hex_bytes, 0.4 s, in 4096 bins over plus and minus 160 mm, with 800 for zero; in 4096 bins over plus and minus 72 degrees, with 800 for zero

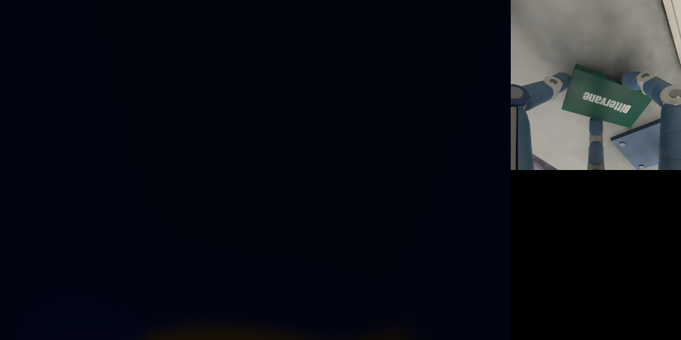R 448 420 589, -1 100 0, 94 1 33, 65, tips 0 -39 147, 35 20 147, -36 21 147. Base. Camera 443, 1 50 86, 100 -2 0

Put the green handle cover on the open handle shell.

8017EE5B07FC8017F3A5B800800800800800800800800800800800800
